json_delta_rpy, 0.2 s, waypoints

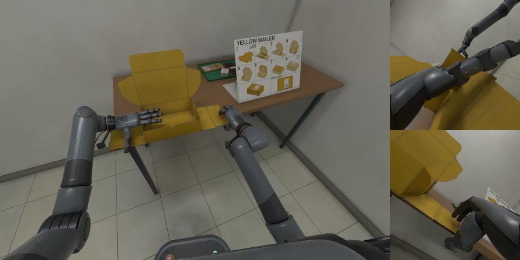R 613 -209 756, 62 11 -78, 77 13 63, 51, tips 16 13 124, 27 80 125, 6 81 125, -16 82 121. L 609 156 744, 29 -50 -82, -5 84 -54, 96, tips 123 0 32, 33 -142 98, 6 -155 99, -22 -147 94. Base. Head -7 49. Camera 125 -10 1259, 66 -8 -75, -12 -99 0

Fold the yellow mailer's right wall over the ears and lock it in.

{"right": {"position": {"x": 9.3, "y": 2.0, "z": 14.9}, "rotation": {"roll": 0.0, "pitch": 0.0, "yaw": 0.5}, "grip": 0.54, "thumb": {"thumb_x": -0.1, "thumb_y": -0.4, "thumb_z": 0.0}, "index": {"index_x": 0.1, "index_y": 0.2, "index_z": 0.0}, "middle": {"middle_x": 0.0, "middle_y": 0.2, "middle_z": 0.0}, "ring": {"ring_x": -0.2, "ring_y": -0.2, "ring_z": 0.0}}, "left": {"position": {"x": -0.7, "y": 0.4, "z": -15.6}, "rotation": {"roll": 0.2, "pitch": -1.0, "yaw": -0.1}, "thumb": {"thumb_x": 0.0, "thumb_y": 0.1, "thumb_z": -0.2}, "index": {"index_x": 1.0, "index_y": -6.0, "index_z": -9.0}, "middle": {"middle_x": 0.0, "middle_y": 0.0, "middle_z": 0.3}, "ring": {"ring_x": -1.0, "ring_y": -4.0, "ring_z": -6.0}}}
